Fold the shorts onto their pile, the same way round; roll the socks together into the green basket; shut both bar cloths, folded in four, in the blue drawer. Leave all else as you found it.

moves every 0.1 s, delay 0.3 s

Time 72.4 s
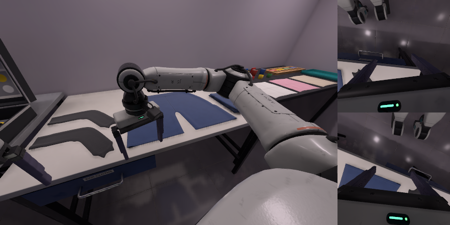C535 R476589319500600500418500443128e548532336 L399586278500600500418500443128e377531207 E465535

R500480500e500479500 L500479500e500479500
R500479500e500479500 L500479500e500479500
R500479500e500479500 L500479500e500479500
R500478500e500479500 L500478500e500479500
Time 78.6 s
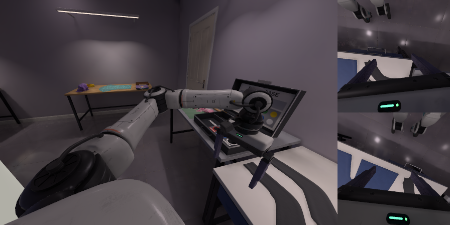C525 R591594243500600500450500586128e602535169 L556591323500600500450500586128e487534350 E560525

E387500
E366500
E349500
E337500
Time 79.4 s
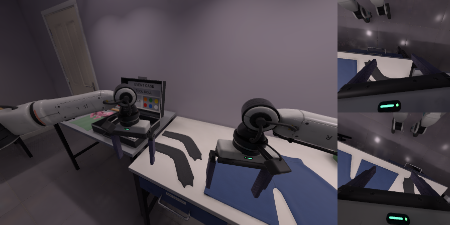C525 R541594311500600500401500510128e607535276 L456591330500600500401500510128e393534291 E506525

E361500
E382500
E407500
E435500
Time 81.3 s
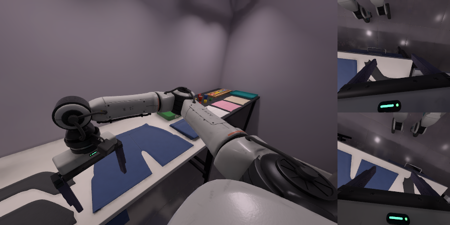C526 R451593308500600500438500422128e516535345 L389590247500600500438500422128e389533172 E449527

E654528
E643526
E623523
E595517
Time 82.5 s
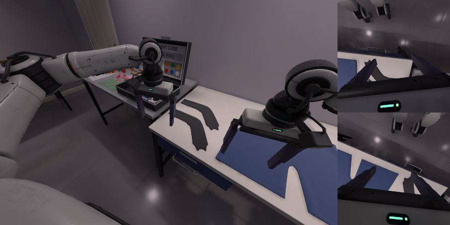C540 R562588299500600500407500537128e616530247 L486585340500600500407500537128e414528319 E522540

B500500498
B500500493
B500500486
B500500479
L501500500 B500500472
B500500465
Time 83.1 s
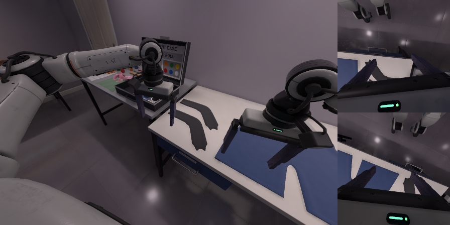C540 R562588299500600500407500537128e616530247 L486585340500600500407500537128e414528319 E522540

R501500499 L501500500 B500500458
B500500452
B500500447
B500500442
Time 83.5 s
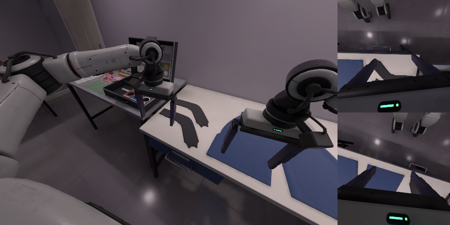C540 R562588298500600500407500537128e616530247 L486585340500600500407500537128e415528319 E522540

L501500500 B500500437
B500500432
B500500428
B500500425
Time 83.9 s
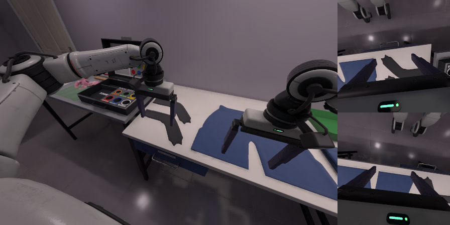C540 R563588298500600500407500537128e617530247 L486585340500600500407500537128e415528319 E522540

B500500423
B500500420
B500500418
B500500418
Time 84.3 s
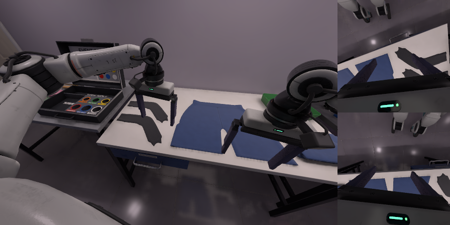C540 R562588298500600500407500537128e616530247 L486585340500600500407500537128e415528320 E522540

B500500418
B500500418
B500500418
B500500419
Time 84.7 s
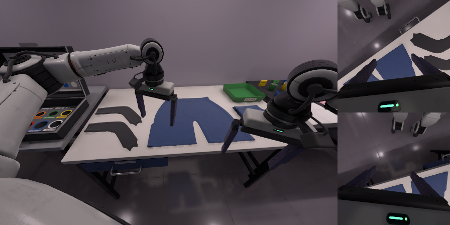C540 R562588298500600500407500537128e616530247 L486585340500600500407500537128e415528320 E522540

B500500422
B500500425
B500500428
B500500432
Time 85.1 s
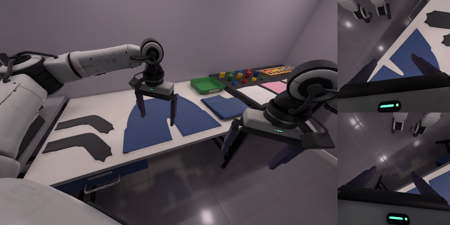C540 R562588298500600500407500537128e615530250 L486585340500600500407500537128e412528317 E522540

B500500436
B500500441
B500500446
B500500451
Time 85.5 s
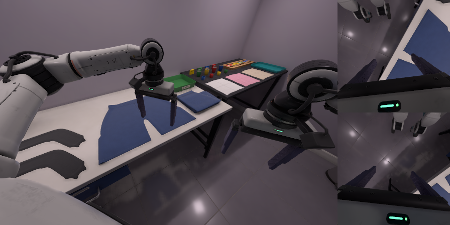C540 R562588298500600500407500537128e616530247 L486585340500600500407500537128e415528320 E522540

L499500500 B500500457
B500500464
B500500471
B500500478
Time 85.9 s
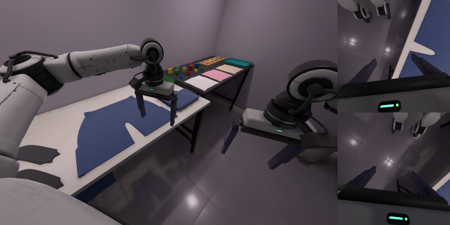C540 R562588298500600500407500537128e616530249 L486585340500600500407500537128e413528318 E522540

B500500485
R499500501 L499500500 B500500491
B502500497
B508500500
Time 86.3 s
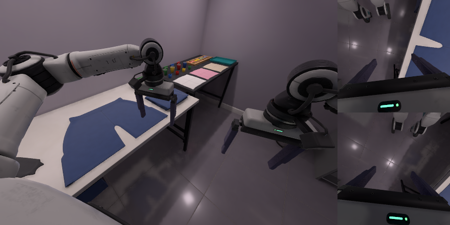C540 R562588298500600500407500537128e616530247 L486585340500600500407500537128e414528319 E522540

B517500501
B528500501
B537500500
B545500500
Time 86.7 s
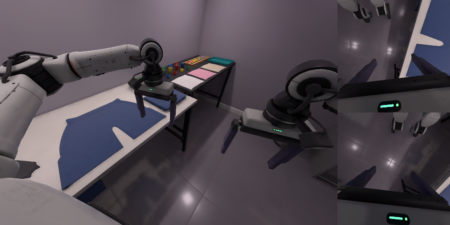C540 R562588299500600500407500537128e616530247 L486585340500600500407500537128e415528320 E522540

B552500501
B557500501
B562500501
B565500501
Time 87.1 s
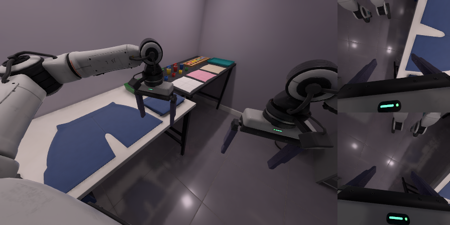C540 R562588299500600500407500537128e616530247 L486585340500600500407500537128e414528320 E522540

B567500501
B567500501
B566500501
B564500501
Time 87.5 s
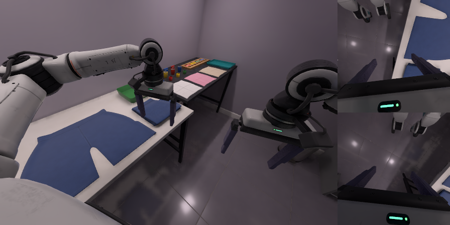C540 R562588299500600500407500537128e616530247 L486585340500600500407500537128e414528319 E522540

B560500501
B555500501
B548500501
B541500501
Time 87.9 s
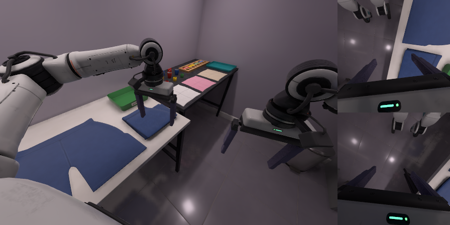C540 R562588299500600500407500537128e615530244 L486585340500600500407500537128e413528316 E522540

B532500501
B523500500
B513500500
hold
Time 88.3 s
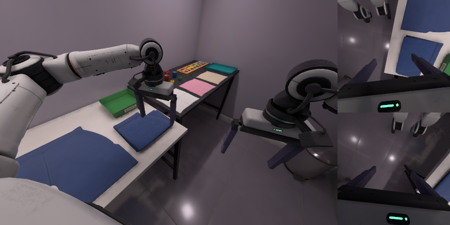C540 R562588298500600500407500537128e615530245 L486585340500600500407500537128e414528317 E522540

hold
hold
hold
hold
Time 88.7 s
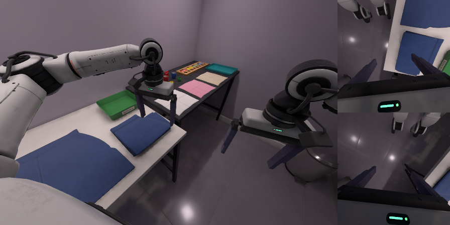C540 R562588299500600500407500537128e616530247 L486585340500600500407500537128e414528319 E522540

E496502
E477508
E445518
E413528
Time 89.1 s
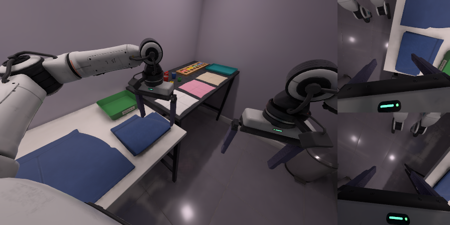C540 R562588299500600500407500537128e616530247 L486585340500600500407500537128e414528319 E522540

E393535
E391535
E408530
E440519
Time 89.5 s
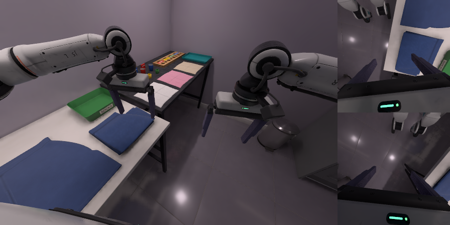C545 R543587313500600500401500513128e608528276 L459584334500600500401500513128e395526297 E508545

hold
hold
hold
hold
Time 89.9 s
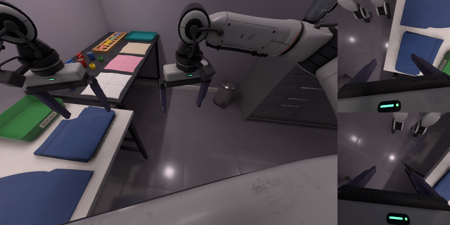C551 R510584325500600500403500476128e584526315 L424581314500600500403500476128e378524256 E486552

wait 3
B499500503
B499500508
B500500514
B500500520
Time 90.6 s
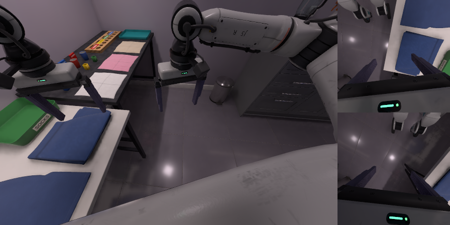C552 R508584325500600500403500474128e582526317 L422581313500600500404500474128e377524253 E485552

B500500526
B500500532
R499500500 L499500499 B500500538
R499500500 B500500544
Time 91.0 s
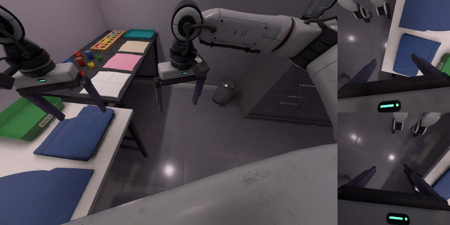C552 R508584325500600500403500474128e581526317 L422581312500600500404500474128e377524251 E485552

B500500549
B500500553
B500500557
R499500500 B500500562
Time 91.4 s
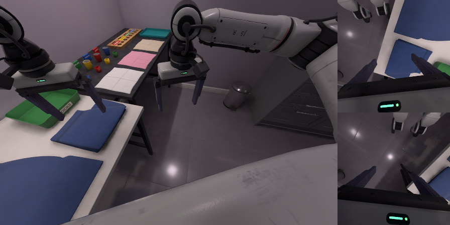C552 R508584325500600500403500474128e580526318 L422581312500600500404500474128e376524250 E485552

B500500566
B500500570
L500500499 B500500573
B500500576
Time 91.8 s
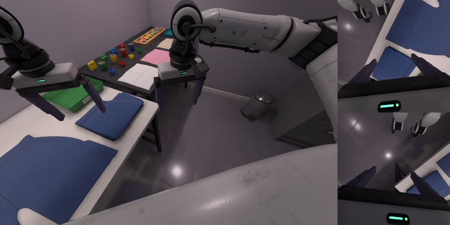C552 R508584325500600500404500474128e582526317 L422581312500600500404500474128e377524252 E485552

B500500579
B500500581
L499500500 B500500582
B500500583
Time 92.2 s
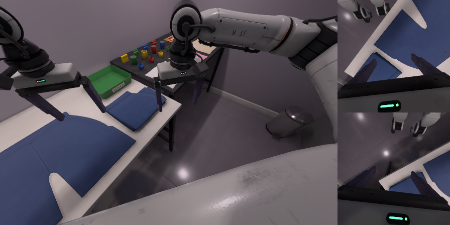C552 R507584325500600500403500474128e578526319 L422581312500600500404500474128e376524248 E485552

B500500583
B500500584
B500500584
B500500583
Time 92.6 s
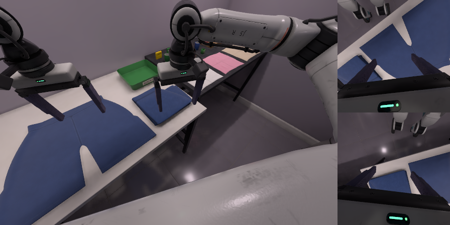C552 R507584325500600500403500474128e581526317 L422581312500600500404500474128e377524252 E485552

B500500582
B500500580
B500500578
B500500576
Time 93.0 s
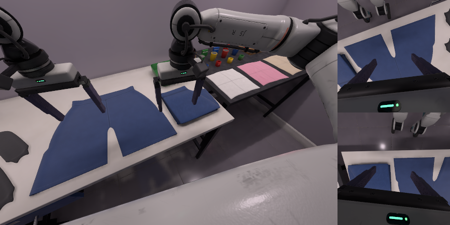C552 R507584325500600500403500474128e578526319 L422581312500600500404500474128e376524248 E485552

B500500573
B500500570
B500500566
B500500562
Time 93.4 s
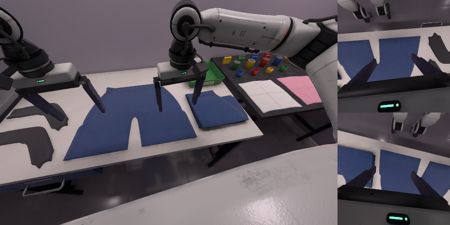C552 R507584325500600500403500474128e582526317 L422581312500600500404500474128e377524252 E485552

L501500500 B500500557
B500500553
B500500548
B500500543
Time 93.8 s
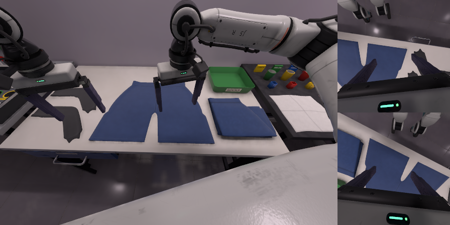C552 R507584325500600500403500474128e582526317 L422581312500600500404500474128e377524252 E485552

R501500500 B500500538
B500500532
B500500526
L501500501 B500500520
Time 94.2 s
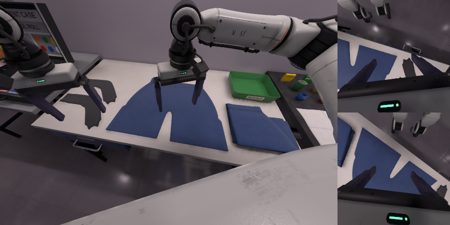C552 R508584325500600500403500474128e580526318 L422581312500600500404500474128e377524251 E485552

B500500514
R501500500 B500500508
B503500503
B514500500
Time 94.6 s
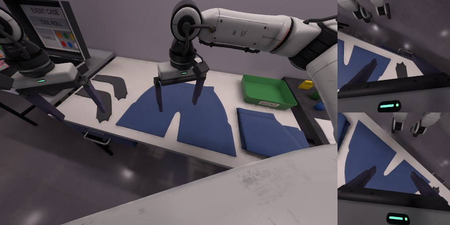C552 R508584325500600500403500474128e581526317 L422581312500600500404500474128e377524252 E485552

L500500501 B528500500
B536500500
B533500500
B520500500
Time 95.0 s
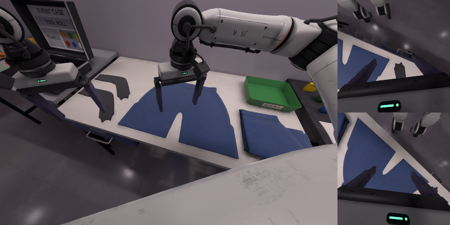C552 R508584326500600500404500474128e582526318 L422581313500600500404500474128e377524254 E485552

hold
hold
hold
hold
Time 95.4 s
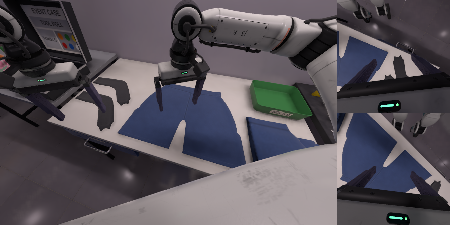C552 R508585325500600500403500474128e582525316 L422582312500600500404500474128e378524252 E485552

hold
hold
hold
B505500500
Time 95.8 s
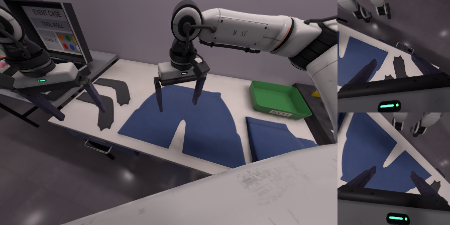C552 R508584325500600500403500474128e582526316 L422581312500600500404500474128e377524253 E485552

B517500500
B529500500
B533500500
B524500500
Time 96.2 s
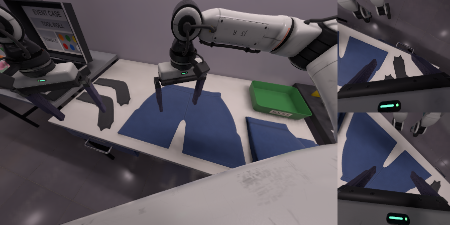C552 R508584325500600500403500474128e582526317 L422581313500600500404500474128e377524253 E485552

hold
hold
hold
hold
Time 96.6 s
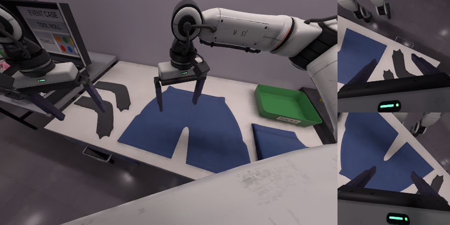C552 R508585325500600499403500474128e582525315 L422582312500600499404500474128e378524252 E485552

hold
hold
hold
R500505510502501500460 L503505500500502500460
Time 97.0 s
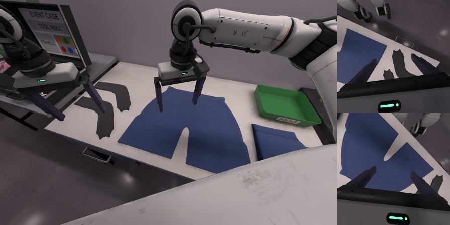C552 R508584325500600500404500474128e582526317 L422581312500600500404500474128e377524253 E485552

R499510520504502500460 L506510501500504500460
R498512523504502501460 L507513501500505500460
R499511523504502501460 L507513500500505500500
R499512525505503501460 L507513500500505500460
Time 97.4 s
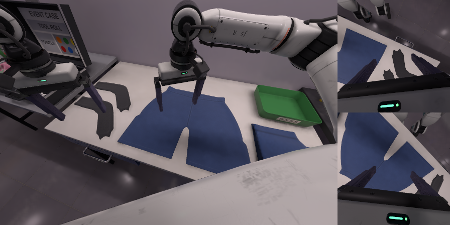C552 R508586328500600502403500475128e582527317 L423583313500600500403500476128e378525254 E485552

R498512526505503500476 L508513500500505500467
R498513527506503500500 L508514501500505500500
R498514528506503501500 L508514501500505500500
R499514530506503501500 L509515500500506500500
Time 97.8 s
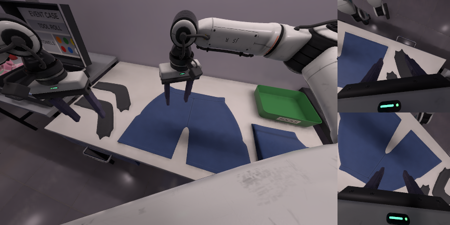C552 R507591339499600508402501479055e580529317 L426588313500600500401500483059e378527255 E485552

R499514531506503501500 L509516500500506500500
R498515532507503501500 L509517500500506499500
R498516533507503501500 L510517500500506499500
R498515533507503501500 L510517501501507500500
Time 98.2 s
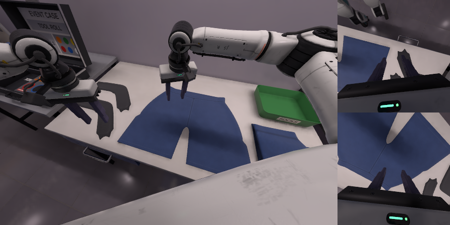C552 R506596350499599515402502483055e579531318 L429594313500600500400500490055e379529257 E485552

R498516533507503501500 L510517501501507500500
R498516533507504501500 L510517501500506500500
R498515533507504501500 L509517500500506500500
R498515532506503501500 L509516500500507500500
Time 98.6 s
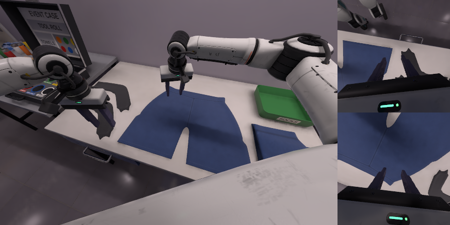C552 R506603364499597525401502488055e576535319 L433602313500600500400500500055e381533259 E485552

R498515531506503501500 L509516500500507500500
R498514530507503501500 L509516501500506500500
R498514529507503501500 L509515501500505500500
R498513528506503501500 L508514500500505500500
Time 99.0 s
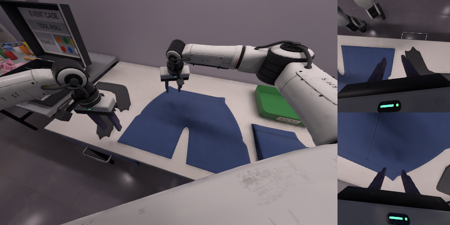C552 R505610379499594533400502493055e570539320 L438609313500600500401500511055e383536262 E485552

R498512526505502501500 L507513500501505500500
R498511525505502501500 L507512500501505500500
R498511524505503501500 L507512500500505500500
R498511523505503501500 L507512501500505500500
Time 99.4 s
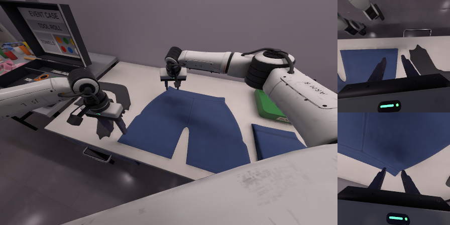C552 R504617392500591541400501498055e564543320 L441616313500600500402500519055e386540264 E485552

R499510521505502500500 L506511501500504499500
R499506513 L504507500
R499501504 L501502500500501500500
hold
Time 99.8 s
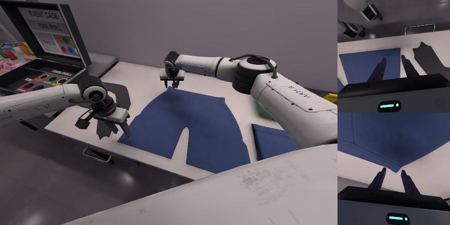C552 R503622404501588548400500502055e554547319 L445622314500600500404500527055e388543266 E485552

hold
R500504500 L500505499e501499501
R500508500 L500510499
R501511500501500501500 L501512499
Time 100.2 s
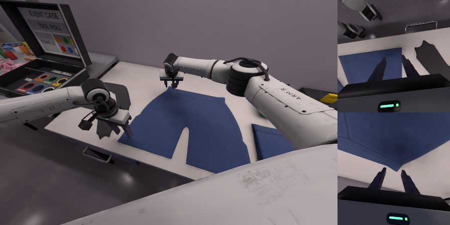C552 R503623406502587550400500503055e553548319 L445623314500600500404500529055e388543267 E485552

R501511500 L501512499
R501510500 L500512499
R500508500 L500511499
R500505500 L500507500
